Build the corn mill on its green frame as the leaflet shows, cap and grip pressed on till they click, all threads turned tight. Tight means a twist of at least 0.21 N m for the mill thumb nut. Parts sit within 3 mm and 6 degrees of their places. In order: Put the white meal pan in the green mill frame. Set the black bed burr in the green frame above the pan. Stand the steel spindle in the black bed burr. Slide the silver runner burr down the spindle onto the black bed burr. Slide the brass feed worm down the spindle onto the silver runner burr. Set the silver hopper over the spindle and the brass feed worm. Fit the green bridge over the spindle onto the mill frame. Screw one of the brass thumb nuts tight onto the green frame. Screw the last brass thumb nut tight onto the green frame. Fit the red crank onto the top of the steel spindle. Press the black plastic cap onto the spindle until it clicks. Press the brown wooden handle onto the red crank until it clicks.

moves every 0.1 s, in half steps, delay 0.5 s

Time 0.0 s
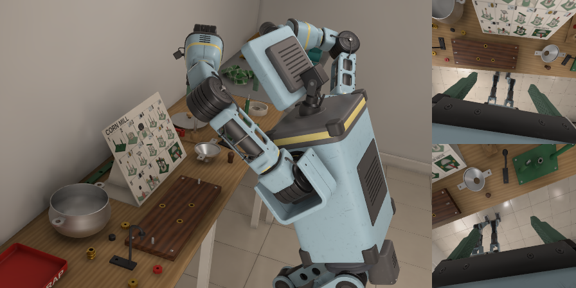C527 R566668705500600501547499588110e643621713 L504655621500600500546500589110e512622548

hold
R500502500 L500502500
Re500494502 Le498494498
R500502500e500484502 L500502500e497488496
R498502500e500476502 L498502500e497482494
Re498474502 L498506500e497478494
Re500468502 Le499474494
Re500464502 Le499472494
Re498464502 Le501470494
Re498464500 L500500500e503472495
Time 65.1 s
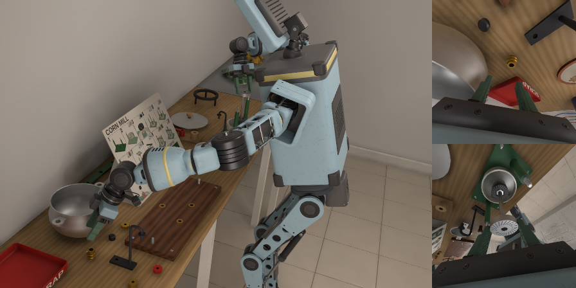C527 R557703769521589459589500546056e618652818 L433732532456589488527500404050e530657544

R500504500
R500506500
R500506500
R500506500
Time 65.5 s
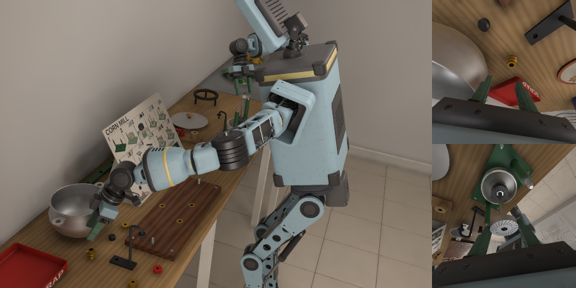C527 R557705769521589459589500546056e618652818 L433732532456589488527500404050e530657544

R500506500
R500508500
hold
R498502500
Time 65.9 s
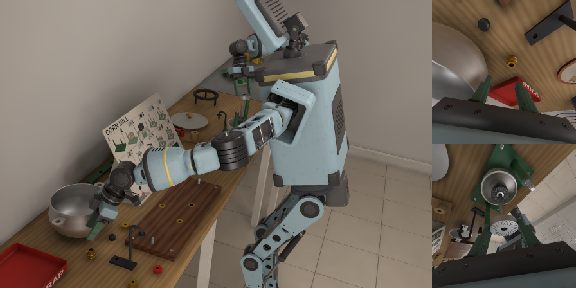C527 R557706769521589459589500546056e618652818 L433732532456589488527500404050e530657544

hold
hold
hold
R500518500
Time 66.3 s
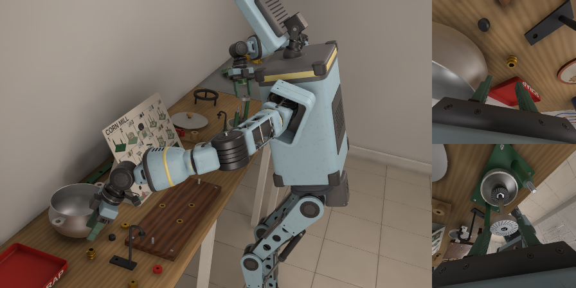C527 R557708769521589459589500546056e618653818 L433732532456589488527500404050e530657544

R500538500
R502554500
R500562500e494506501
R500564500
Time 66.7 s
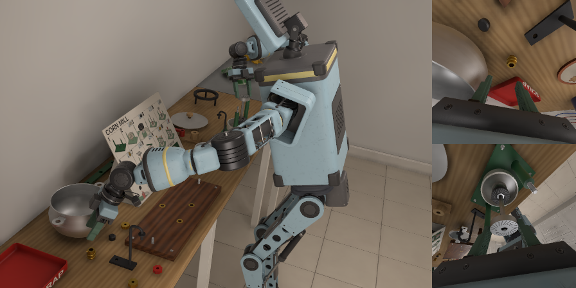C527 R557708769521589459589500546056e617653818 L433732532456589488527500404050e530657544

R498562500
R500554500
R500542500
R500528500
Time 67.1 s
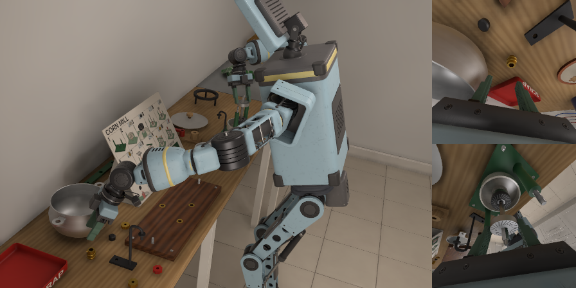C527 R557717769521589459589500546056e617655818 L433732532456589488527500404050e530657544

R500518500
R500508500
hold
hold
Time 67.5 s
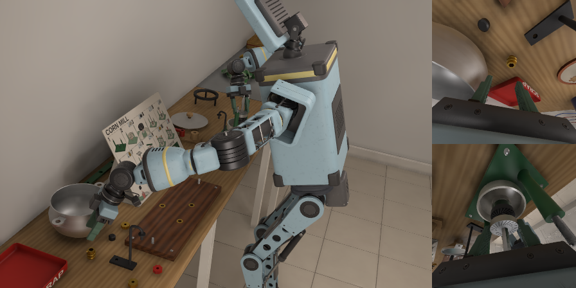C527 R557730770521589459589500546056e614657818 L433732532456589488527500404050e530657544

hold
hold
hold
hold
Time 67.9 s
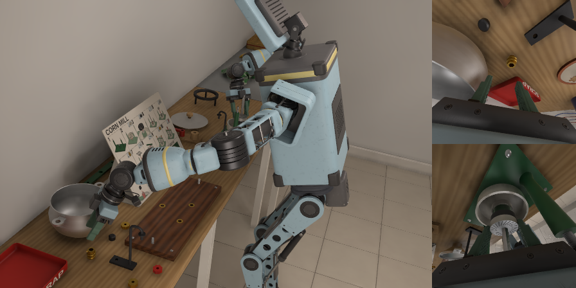C527 R557734769521589459589500546056e613658818 L433732532456589488527500404050e530657544

R500500500
R500504500
R500506500
R500498500
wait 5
L507508491500486500500
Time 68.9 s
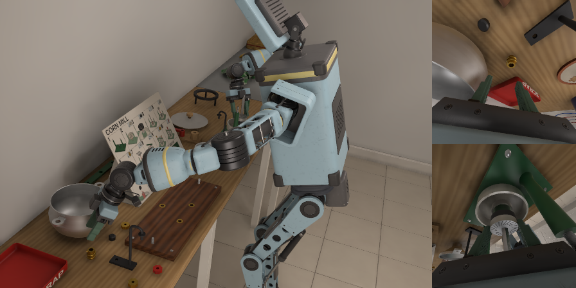C527 R557734769522589460589499546056e613659818 L433732532456589488527500404050e530657544

L511518482500474500500
L511530484500478500500
L505538491500486500500
L504544497
L500544500
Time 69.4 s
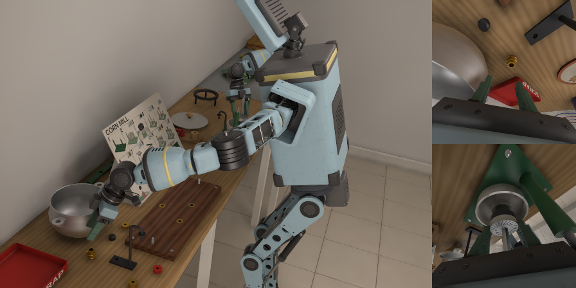C527 R557734769521589459589500546056e613659818 L433732532456589488527500404050e530657544

L500544500
L500542500
L500534500
L500524500
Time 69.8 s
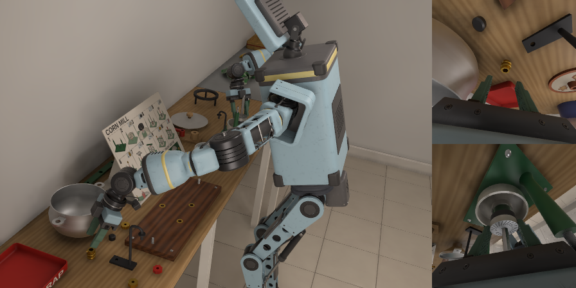C527 R557734769521589459589500546056e613659818 L435736529458589482540500408050e529658545

L500512500
L500504500
hold
hold
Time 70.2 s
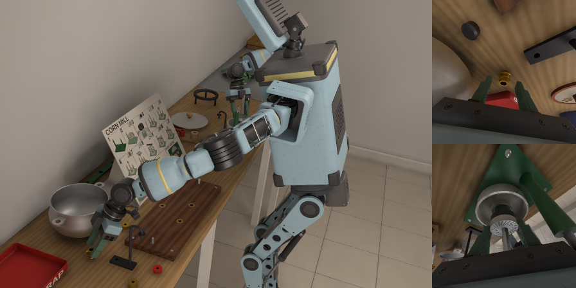C527 R557734769521589459589500546056e613659818 L435747529459589481541500409050e525660548

hold
hold
hold
R500500500500500502515 L500500500500500500460
L500500500500500500460
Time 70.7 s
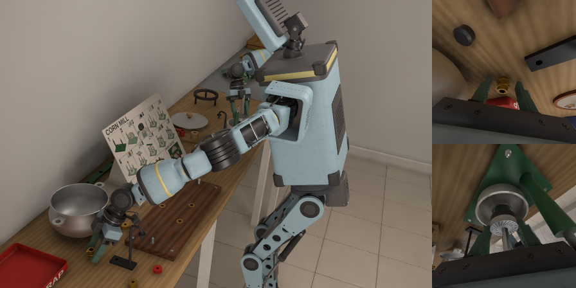C527 R557734769521589459589500546056e613659818 L435750529458589481541500409050e523661549

L500500500500500500460
hold
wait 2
R500496500 L500496500
R500488500 L500488500
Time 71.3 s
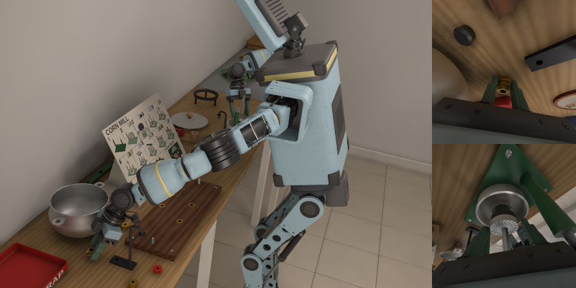C527 R557734769520589460589501546071e613658818 L435750529458589481541500409027e523661549

R500478500 L500476500
R500470500 L500468500
R502460500 L500456500
R502450500 L500444500
R500440500 L502426500
R500436500 L502408502500504500500
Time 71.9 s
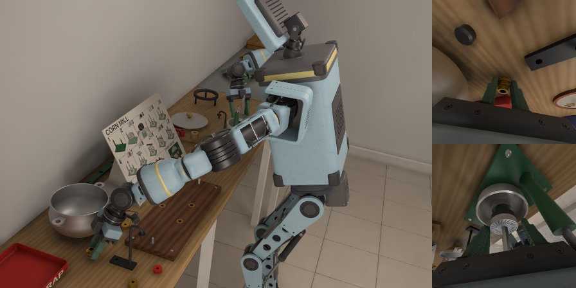C527 R557733769521589460589501546071e614658818 L435749529459589481541500409027e524661548

R500432500 L505396515500520500500
R502432500 L510402537500544500500
R498440502504500501500 L519420562500562500500
R491454508513500506500 L529448584500570500500
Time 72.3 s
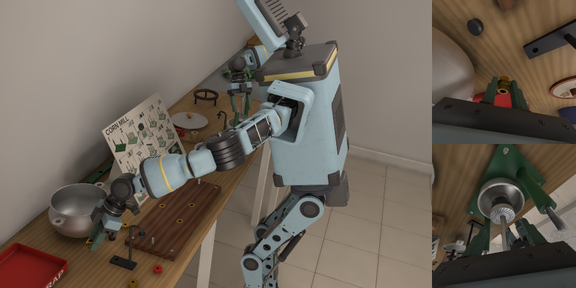C527 R557724769520589460589501546071e616656818 L435740529458589481541500409027e528659545

R486470511522500510500 L534474594500574500500
R486484513529500513500 L534492594500574500500
R486490513531500515500e494480499 L534500594500574500500
R486492515531500517500 L536502591500574500500
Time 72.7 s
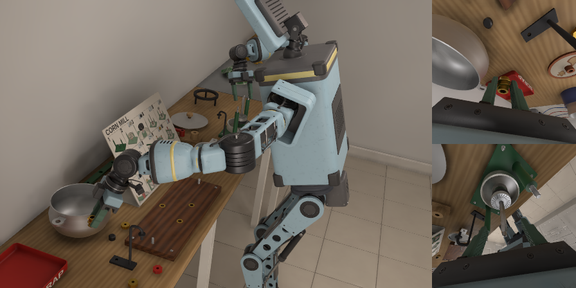C527 R557710769520589460589501546071e618654818 L437719533456589488526500404027e536657541

R482492515531500517500 L538502589502576500500
R480490516529500515500 L538504589502576498500
R476486516520500511500 L538502589500576498500
R472484517509500505500 L539502587500574500500
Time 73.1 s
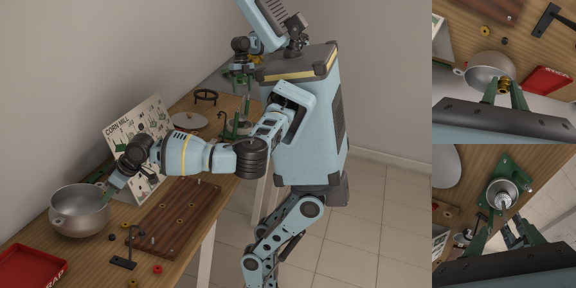C527 R555702771514595473589500546071e617651818 L443712552456589512473499404027e544658537

R478488512 L542500590500574500500
L544500594500574500500
L545500598500572500500
L547500597500568500500
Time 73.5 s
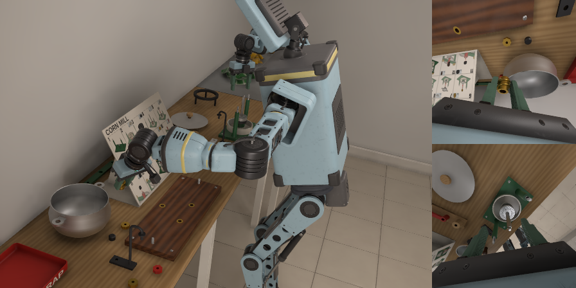C527 R551700775502600496589500546071e615648817 L451712571469589534426500433027e543658538

L548500601500552500500e455484522
L544500602502528500500
L540496603502510500500
L542500600
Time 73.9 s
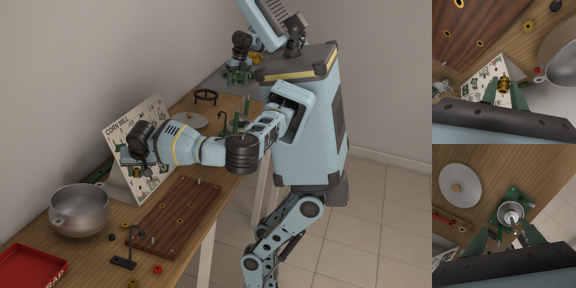C527 R547698777500600500589500546071e612646817 L460712591492589544402500482027e537656540

L542500602
L540500601e462484529
L540500601e456480538
L540500603500500500500e448480550
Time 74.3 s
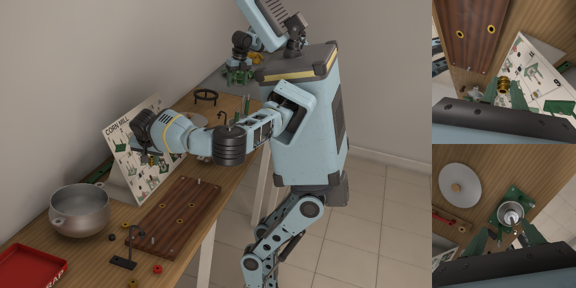C527 R547698777500600500589500546071e612647817 L470712613509589544402499520027e528654545

L542500602
L542500600
L539498599
L536500593e450478574
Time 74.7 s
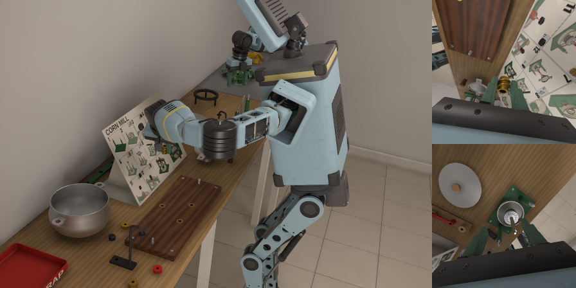C527 R547698777500600500589500546071e612646817 L479712635509589544402500521027e520652551

L533500584
L528498570
L522498555
R500500500 L517500542
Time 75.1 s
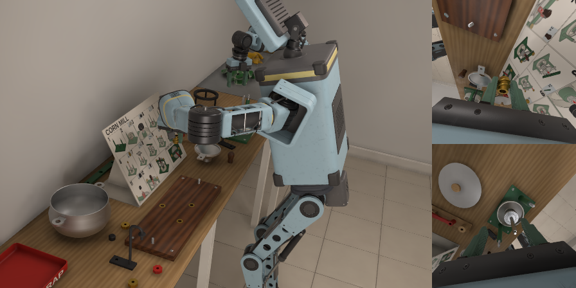C527 R547698777500600500589500546071e612646817 L487712657509589544402500521027e509648563

L511500527
L504500511
hold
hold
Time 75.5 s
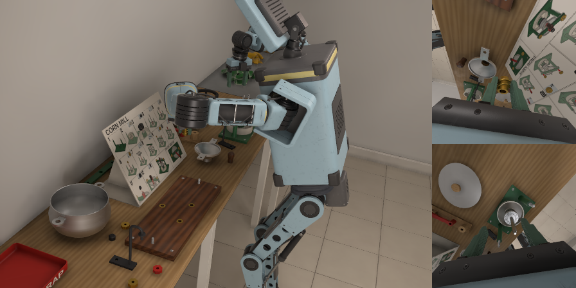C527 R547698777500600500589500546071e612647817 L495712676509589544402500521027e500644577

B500500499
B498497490
B495492473
B492486455
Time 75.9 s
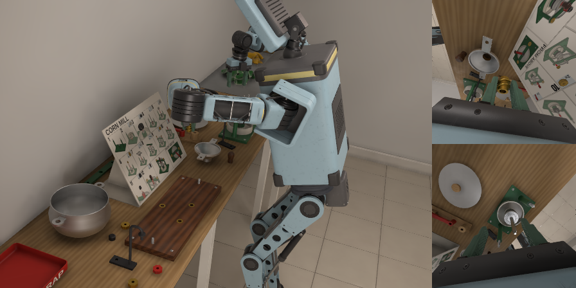C527 R547698777500600500589500546071e613647817 L497712682509589545402500521027e497643583

B489483443
B488482439
L502498500 B489483444
B491486454
B494492471
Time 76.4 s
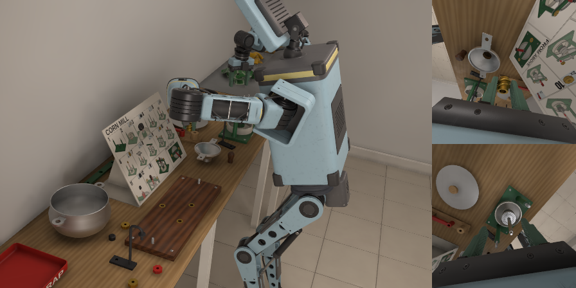C527 R551698780500600500590500543071e619647818 L498713686511589545403500524027e495644588

hold
hold
hold
hold
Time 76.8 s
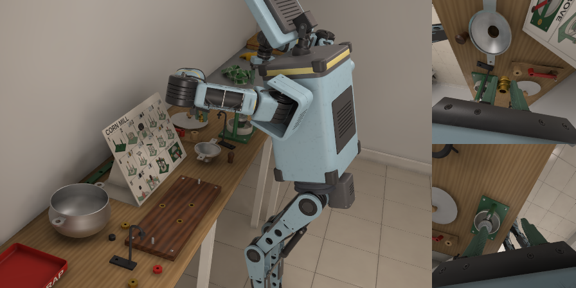C527 R579698793500600500596500527071e651647818 L511712710518589542409500541027e490643614

hold
hold
hold
hold
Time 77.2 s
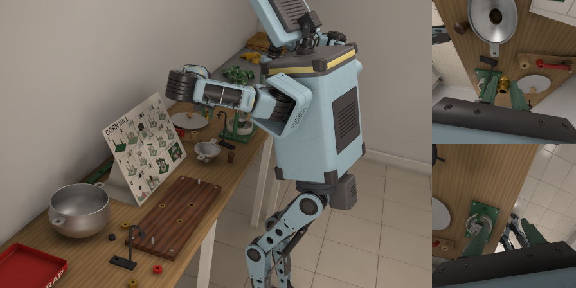C527 R587698795500600500598500522071e661647817 L515712716520589541411499545027e489643621

L513488516500506500500
L528476536500514500500
L542466554500524500500
L549460563500532500500
